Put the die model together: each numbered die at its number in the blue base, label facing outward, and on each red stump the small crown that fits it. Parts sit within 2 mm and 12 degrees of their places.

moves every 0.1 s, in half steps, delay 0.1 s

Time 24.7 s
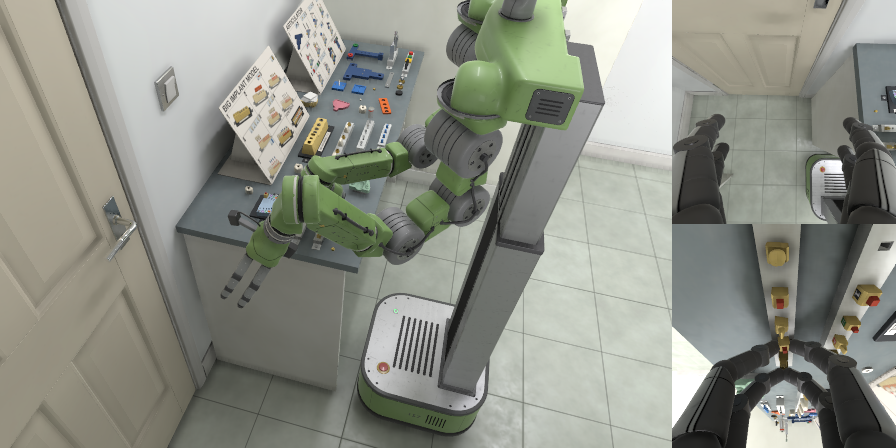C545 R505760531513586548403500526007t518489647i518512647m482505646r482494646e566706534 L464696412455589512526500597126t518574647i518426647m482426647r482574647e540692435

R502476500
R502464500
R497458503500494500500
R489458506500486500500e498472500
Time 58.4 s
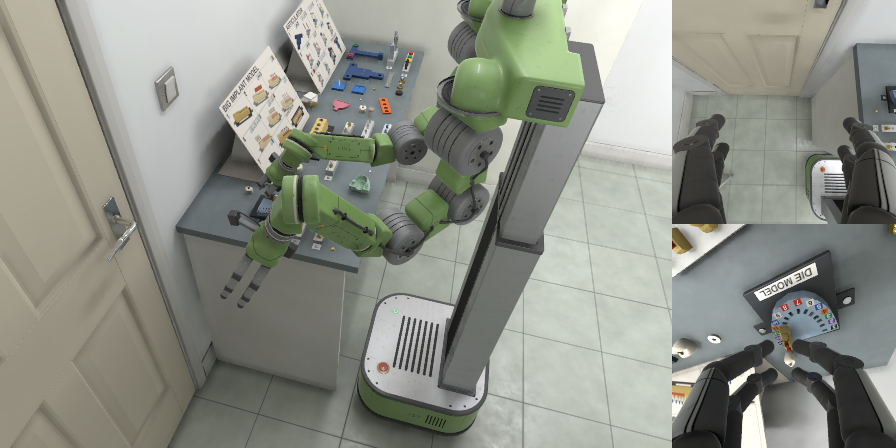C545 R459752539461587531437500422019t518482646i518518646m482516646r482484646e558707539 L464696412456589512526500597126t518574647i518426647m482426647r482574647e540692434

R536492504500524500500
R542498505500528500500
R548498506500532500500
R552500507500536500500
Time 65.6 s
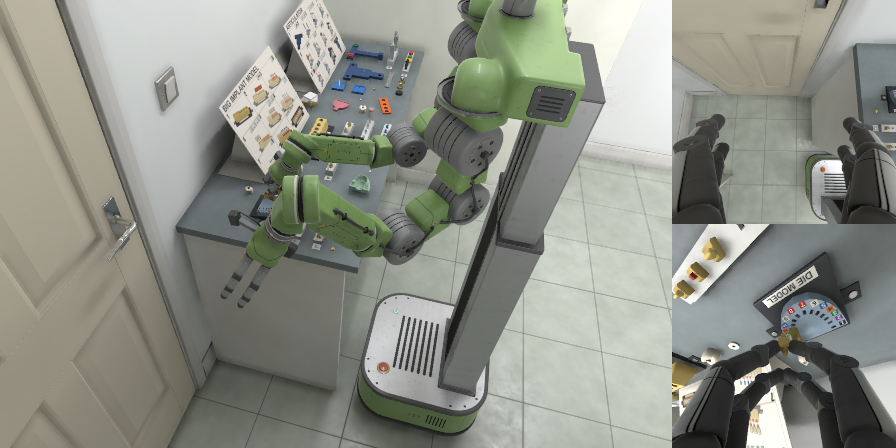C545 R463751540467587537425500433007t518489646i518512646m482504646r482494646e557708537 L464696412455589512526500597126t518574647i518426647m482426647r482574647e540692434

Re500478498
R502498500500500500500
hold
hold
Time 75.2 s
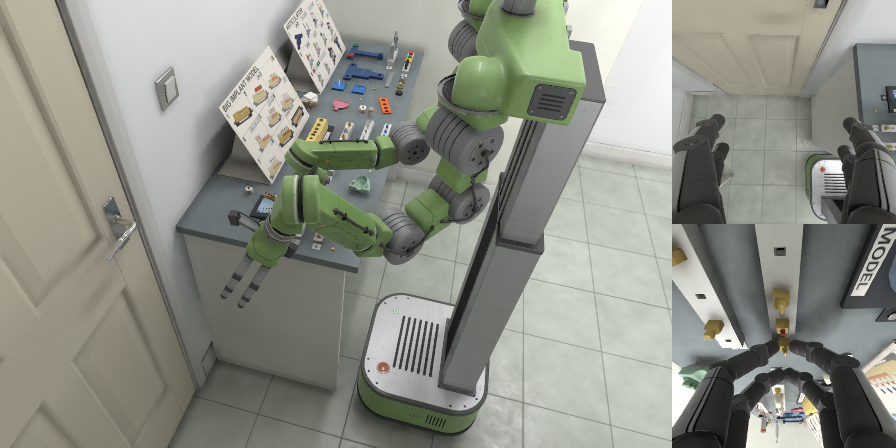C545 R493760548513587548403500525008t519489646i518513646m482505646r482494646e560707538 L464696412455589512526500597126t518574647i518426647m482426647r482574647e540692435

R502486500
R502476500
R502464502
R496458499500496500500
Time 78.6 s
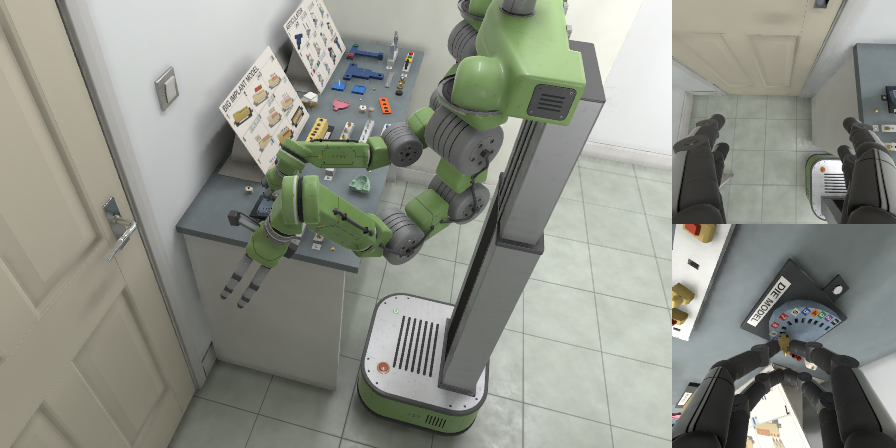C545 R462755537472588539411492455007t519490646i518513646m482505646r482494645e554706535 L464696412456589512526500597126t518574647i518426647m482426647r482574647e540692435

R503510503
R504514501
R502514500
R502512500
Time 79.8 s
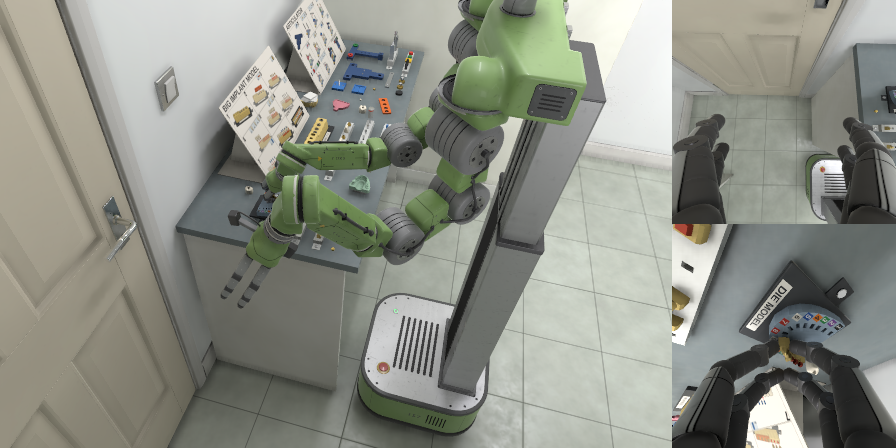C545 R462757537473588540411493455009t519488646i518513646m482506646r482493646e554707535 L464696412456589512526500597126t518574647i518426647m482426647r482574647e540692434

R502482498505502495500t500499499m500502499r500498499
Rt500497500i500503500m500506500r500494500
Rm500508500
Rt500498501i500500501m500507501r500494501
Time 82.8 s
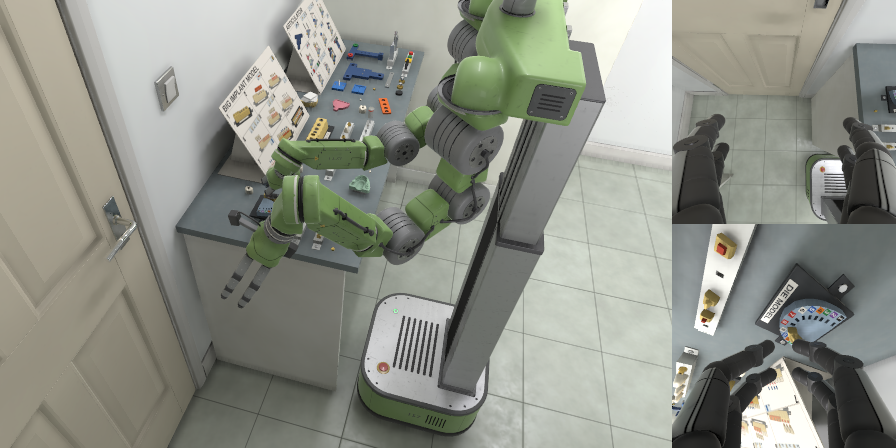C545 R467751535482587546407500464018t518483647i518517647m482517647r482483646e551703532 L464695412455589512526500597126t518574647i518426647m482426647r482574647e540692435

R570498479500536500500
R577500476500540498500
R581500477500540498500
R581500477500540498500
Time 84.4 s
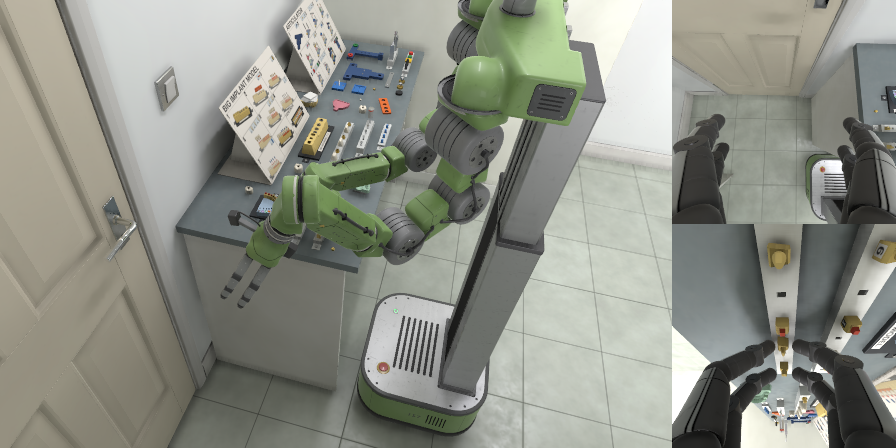C545 R503760524513587548403500526018t518483647i518517647m482517647r482483646e563707531 L464696412455589512526500597126t518574647i518426647m482426647r482574647e540692435

hold
Rt500505500i500495500m500494500r500505500
hold
Rt500505500i500495500m500494500
Rt500505500i500495500m500494500r500505500
Rt500500499i500499500m500494500r500505500
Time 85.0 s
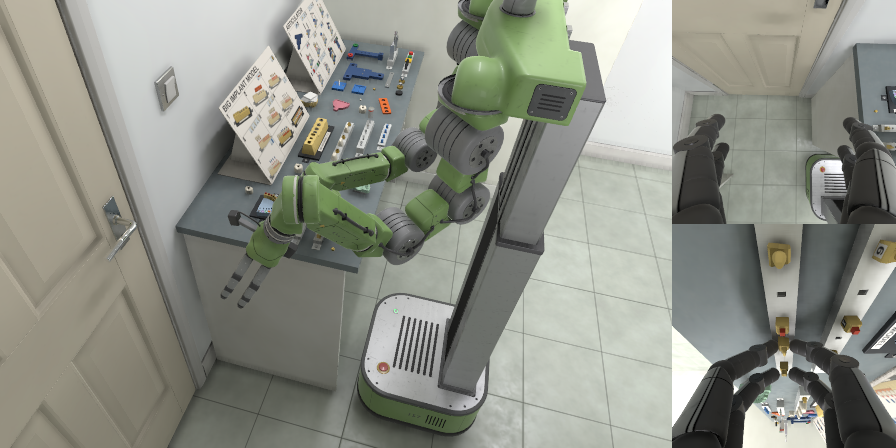C545 R503760524513587548403500525010t518487647i518514647m482512647r482487647e563707531 L464696412456589512526500597126t518574647i518426647m482426647r482574647e540692435

Rt500499499m500494499r500505500
Rr500505500
Rt500501500i500497499r500501500
Rt500506498i500490496m500492496r500507496
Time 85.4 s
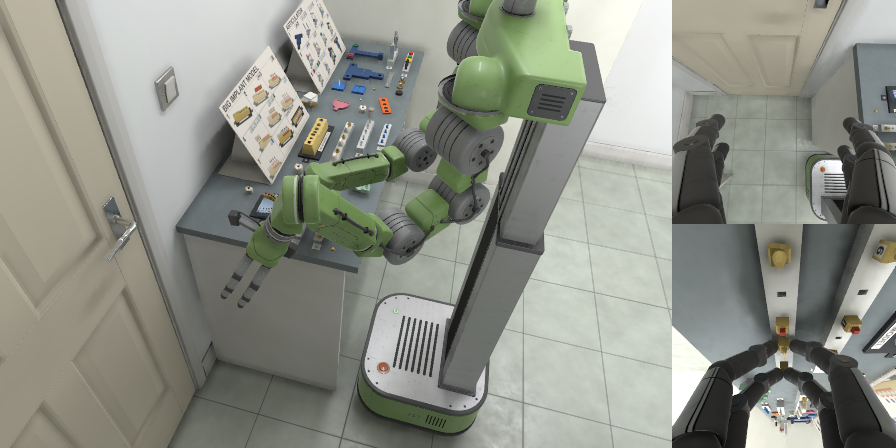C545 R503760524513587548403500525011t518487646i518514647m482506647r482492647e563707531 L464696412456589512526500597126t518574647i518426647m482426647r482574647e540692435

Rt500509497i500486494m500489494r500510494
R502494500t500506498i500488496m500491496r500508496
R502486500t500506498
R502474502
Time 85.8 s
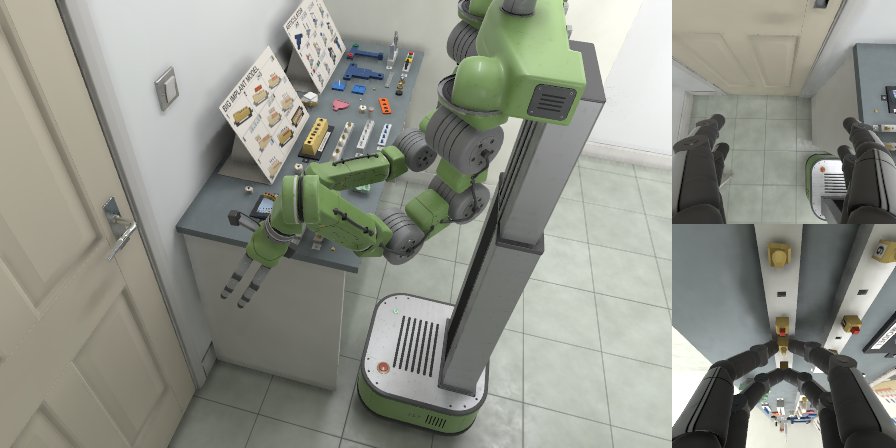C545 R503759524513587548403500526008t518488646i518512646m482505646r482493646e563707531 L464696412455589512526500597126t518574647i518426647m482426647r482574647e540692435

R502462502i500491496
R489456506500498500500
R469458512500494500500
R442470520500488500500
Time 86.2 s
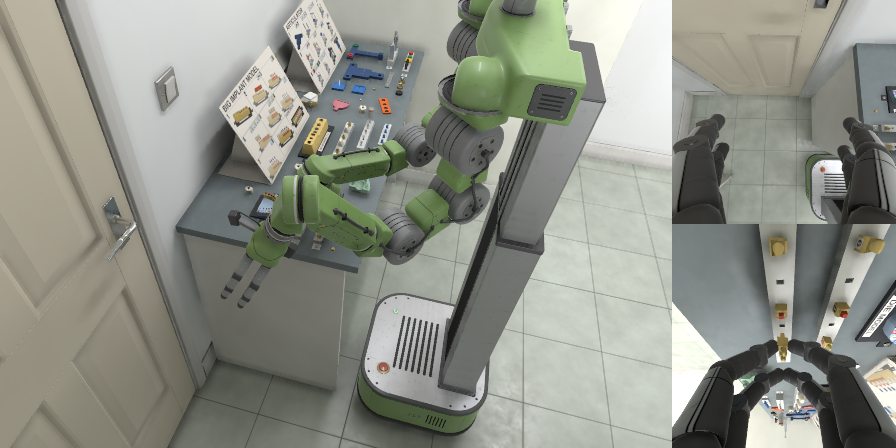C545 R502753524512587548403500525008t518488647i518512647m482505646r482493646e562702531 L464695412455589512526500597126t518574647i518426647m482426647r482574647e540692435

R423484526500484500500
R414494528500482500500t500508497i500490496m500491496r500509496
R414496528500480502500t500509496i500488495m500489495r500511495
R421498526500482502500t500510496i500486494m500487494r500513494
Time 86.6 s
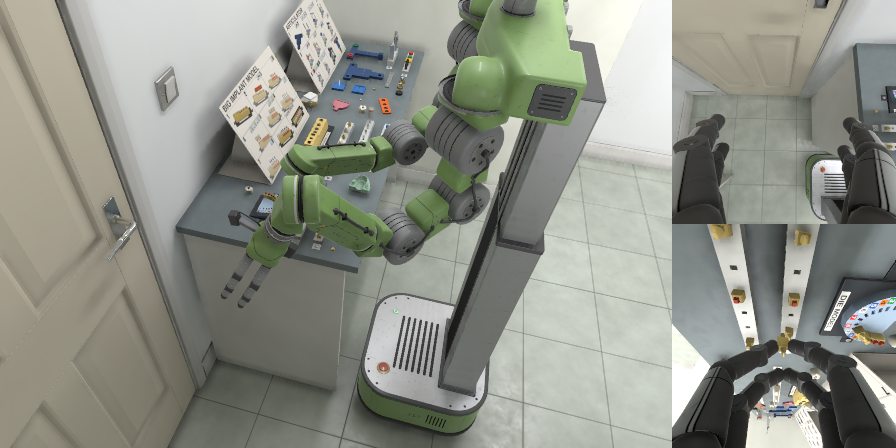C545 R488749529508587549401501515008t518488646i518512647m482505646r482493646e553700529 L464696412455589512526500597126t518574647i518426647m482426647r482574647e540692435

R432500522500484502500t500511495i500484493m500485493r500514493
R445502519500486502500t500512495i500482492m500484492r500516492
R456504515500488502500t500514494i500480491m500482491r500518491
R467506511500492502500
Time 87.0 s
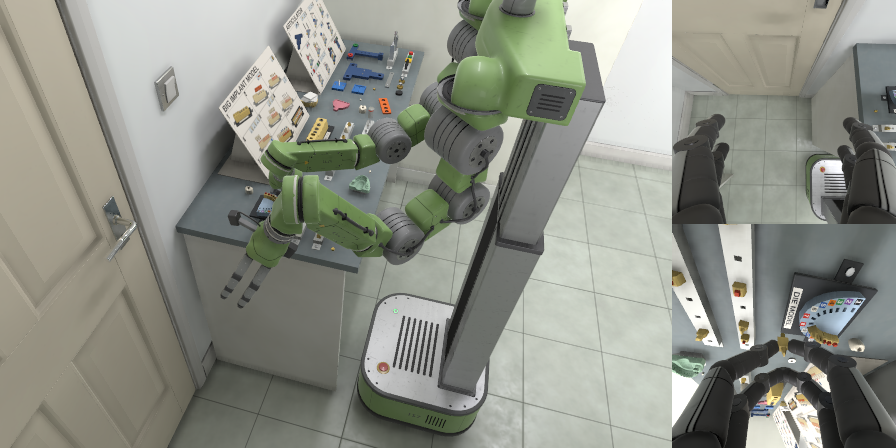C545 R472749533503586550400501504007t518488646i518512647m482504646r482493646e543698529 L464696412455589512526500597126t518574647i518426647m482426647r482574647e540692435

R480510508t500513494
R493510505500498502500
R500504502
hold
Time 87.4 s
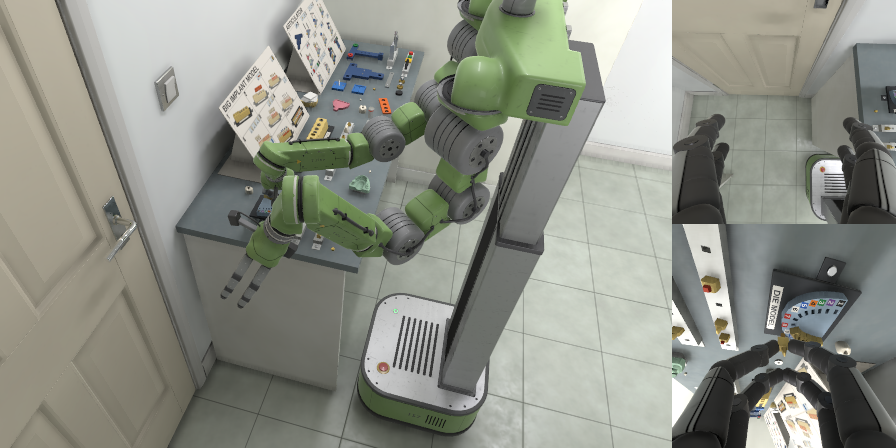C545 R467751535501586550400501501007t518489646i518512647m482504646r482493646e540697529 L464696412456589512526500597126t518574647i518426647m482426647r482574647e540692435

hold
hold
hold
R500504502501498506500
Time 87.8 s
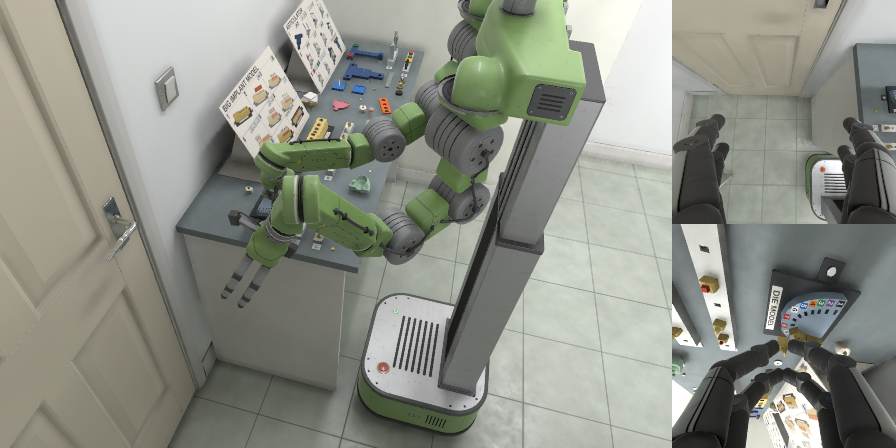C545 R467751535500587550400500501007t518489646i518512647m482504646r482493646e540698529 L464696412455589512526500597126t518574647i518426647m482426647r482574647e540692435

R496508501499498512500
R494510501500498510500
R491510502
R493512503
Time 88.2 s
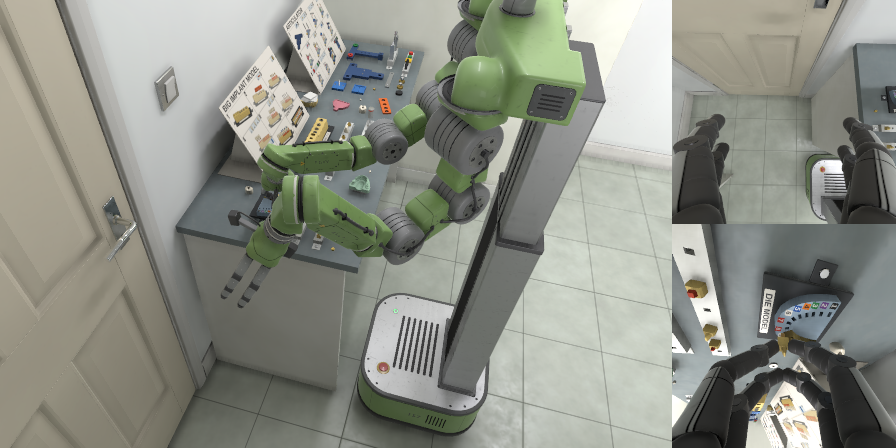C545 R466753535495586550400494499007t518489646i518512647m482504646r482493646e542700529 L464695412455589512526500597126t518574647i518426647m482426647r482574647e540692435

R493510505
hold
R501504504
R503508503
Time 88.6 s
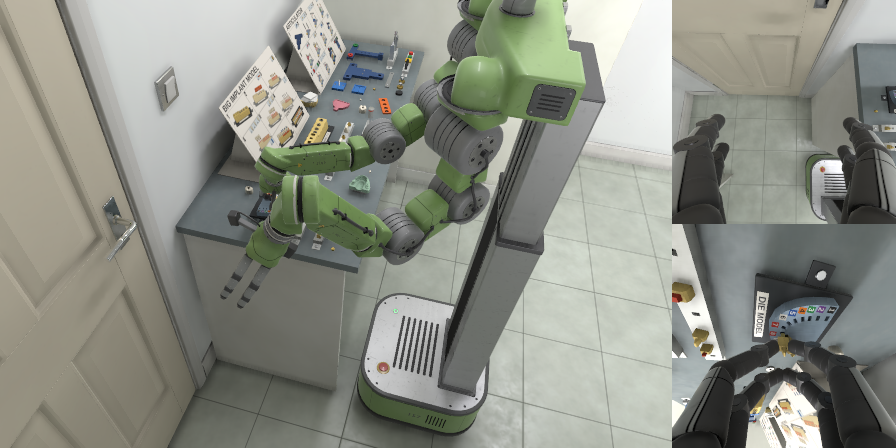C545 R464755535495586550400494499007t518489646i518512647m482504646r482493646e541699529 L464696412456589512526500597126t518574647i518426647m482426647r482574647e540692435

R503512503
R502512500
R502514500
R502512500
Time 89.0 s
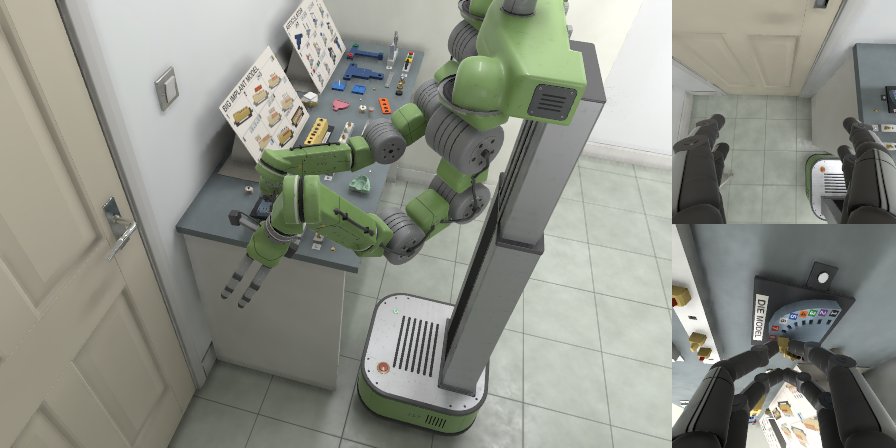C545 R464757535495586550400494499007t518489646i518512647m482504646r482493646e540699529 L464695412455589512526500597126t518574647i518426647m482426647r482574647e540692435

R503510503
hold
hold
hold
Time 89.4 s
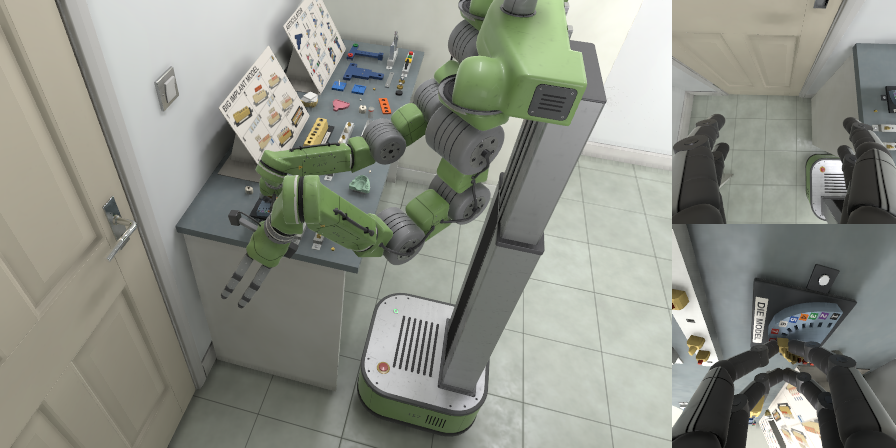C545 R464758535494586550400494499007t518489646i518511646m482504646r482493646e540700529 L464695412455589512526500597126t518574647i518426647m482426647r482574647e540692435

R503498503t500507497i500490496m500491496r500509496
R503492503500500498500t500501500i500499500m500499500r500501500
R502484502499500496500t500499500i500501500m500501500r500499500
R500478502499502494500t500498500i500501500m500502500r500499500
R502480500t500498499i500502499m500502499r500498499
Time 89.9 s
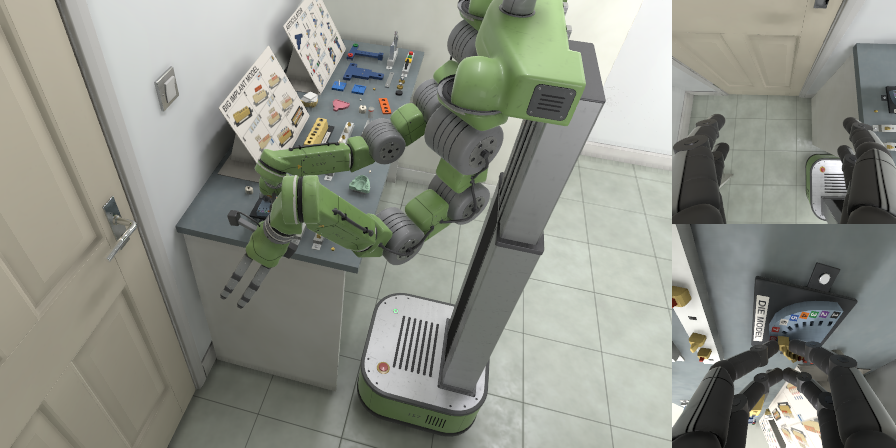C545 R464757535496587550400496499009t518488647i518513647m482505647r482492646e540699529 L464696412456589512526500597126t518574647i518426647m482426647r482574647e540692435

Rt500496500i500503500m500506500r500495500
Rt500498500m500509500r500494500
hold
Rt500502501i500497500m500497501r500502501
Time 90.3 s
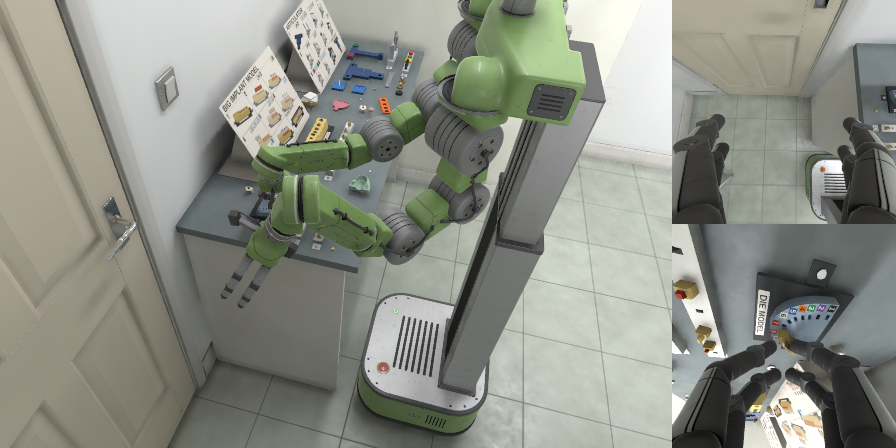C545 R464754535498587550400498500014t518485646i518515647m482510646r482488646e539698529 L464696412455589512526500597126t518574647i518426647m482426647r482574647e540692435

R502494502500500498500t500504501i500495500m500496501
R502488502499500496500t500504500i500495500r500504500
R502488500499500496500t500506500i500495500m500494500r500506500
R502494500t500506500i500495500r500506500
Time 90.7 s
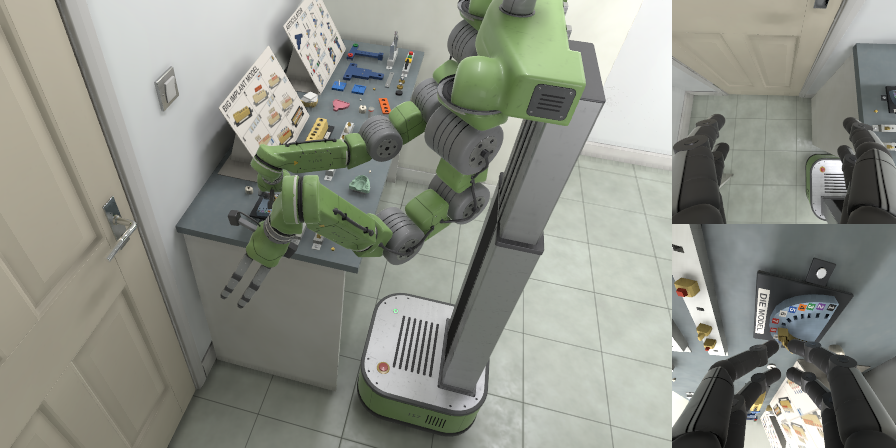C545 R464753535499587550400499500007t518488647i518511647m482510647r482489647e538697529 L464696412456589512526500597126t518574647i518426647m482426647r482574647e540692435

Ri500495500m500495499
R502500502t500501499i500498499r500502499
R503506503t500507496i500489495m500487494r500512494
R503510503t500516492i500478488m500476487r500524487
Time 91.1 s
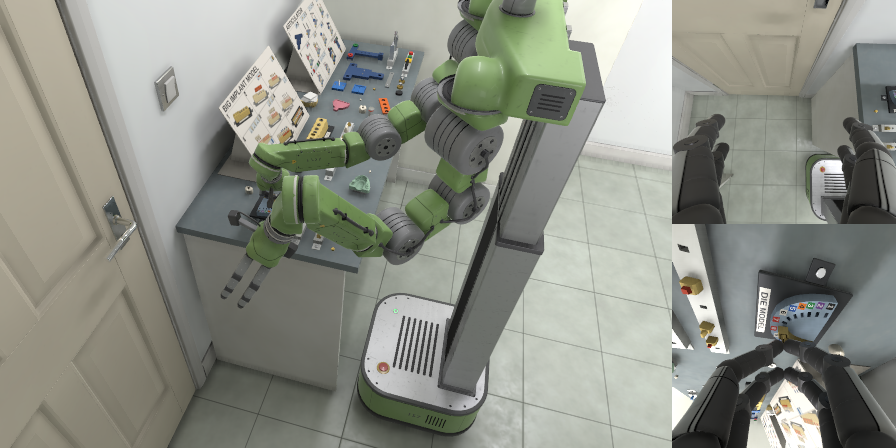C545 R464753535500587550400500500000t518493647i518507647m482506647r482493647e537696529 L464696412455589512526500597126t518574647i518426647m482426647r482574647e540692435

R504512501t500523487i500468479m500466477r500534478
R504514501t501514493i500478487m500473484r500526485
R504514501t501510495i500484491m500479489r500519490
R505514503t501505498i500490495m500486493r500513494
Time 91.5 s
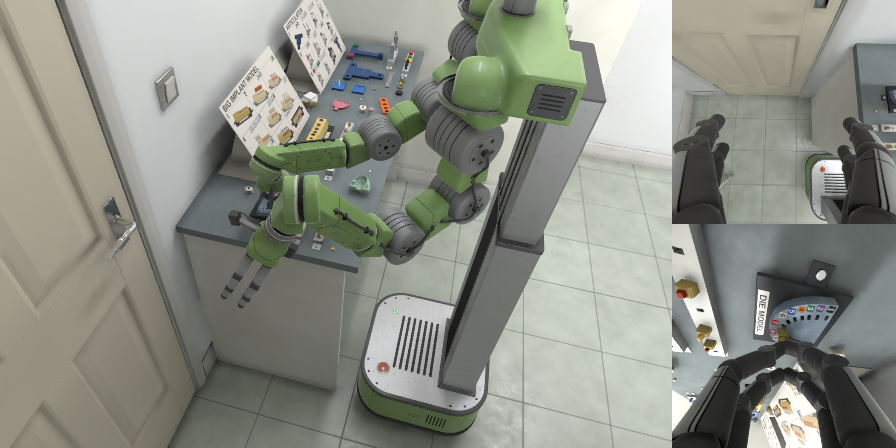C545 R463754535500587550400500500000t517497645i518504645m482504647r482495646e537696529 L464695412455589512526500597126t518574647i518426647m482426647r482574647e540692435

R505516503t501502500i500494498m500490496r500509497
hold
hold
R505510503t501501500i500496498m500491496r500508496
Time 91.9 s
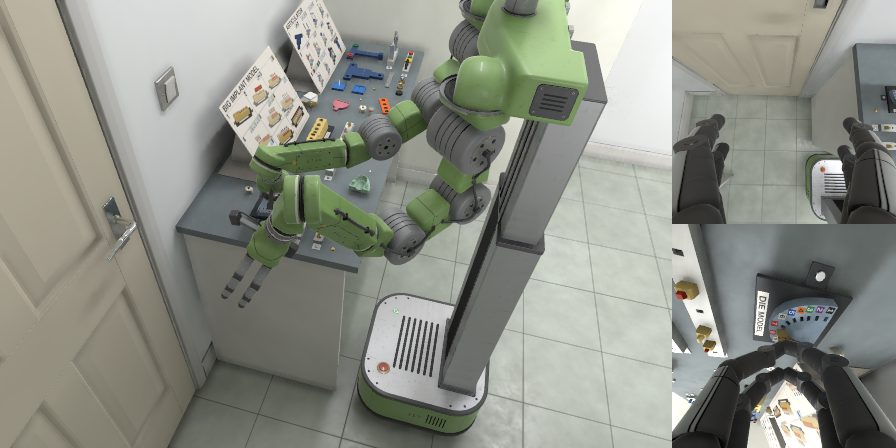C545 R463754535499587549400499500000t517497645i518503645m482505647r482494647e537696529 L464695412455589512526500597126t518574647i518426647m482426647r482574647e540692435

R505506503t501495501i500503500m500500498r500501498
R505502505t501489501i500511501m500509499r500492499
R505496503t501487502i500513502m500512500r500490500
R505486503502498500500t501488502i500513502
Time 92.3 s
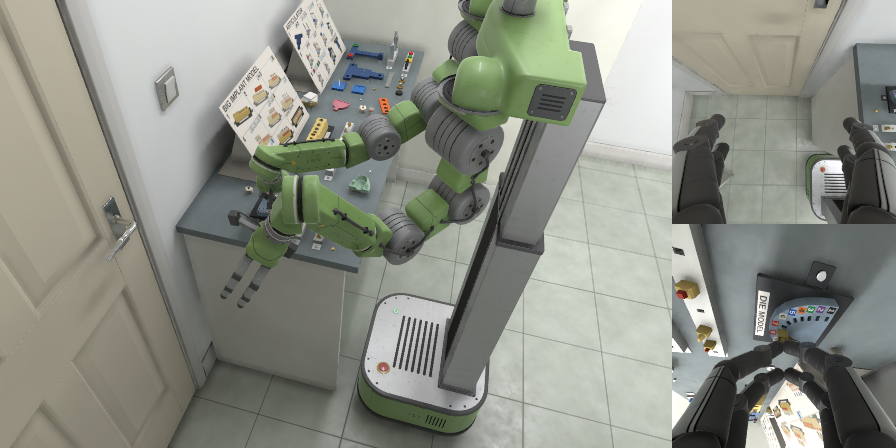C545 R464755535500587549400500500003t518490646i518509645m482509646r482491646e537696529 L464696412456589512526500597126t518574647i518426647m482426647r482574647e540692435

R504474499502494500500t500495501i500506501
R506476499500488500500m500502500
R507480497500482500500t500501500
R509484498500476500500
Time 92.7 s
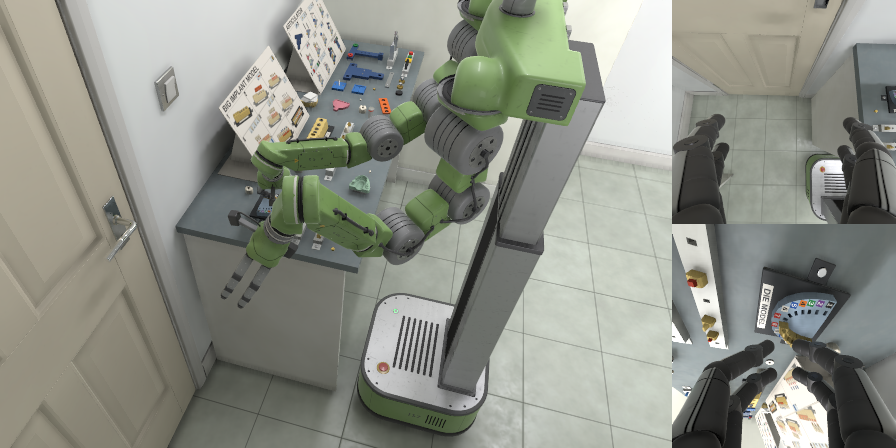C545 R464751535497587550400500494019t518482647i518517647m482517647r482483647e539697529 L464695412455589512526500597126t518574647i518426647m482426647r482574647e540692435

R509486496500470500500
R509486496500466500500
R510486494500464500500
R510484494500462500500
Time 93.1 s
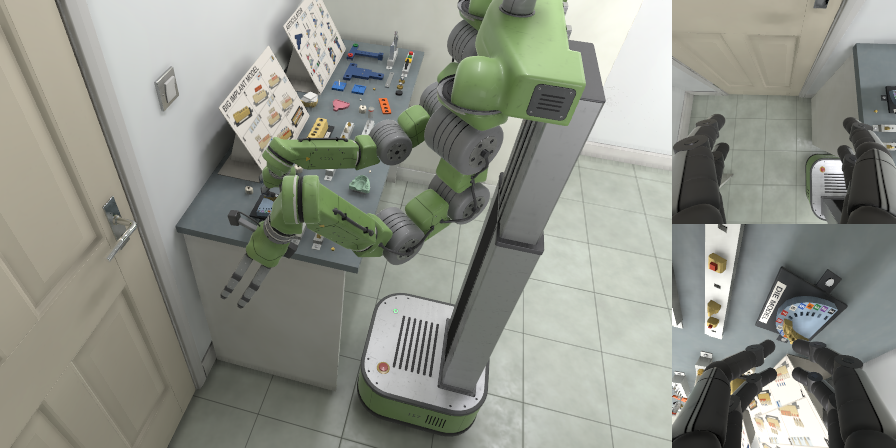C545 R465748534486587548404500472018t518483647i518517647m482517647r482483647e545701530 L464696412456589512526500597126t518574647i518426647m482426647r482574647e540692435

R510486494500462500500
R509486496500462500500
R510486494500462500500
R510486494500462500500
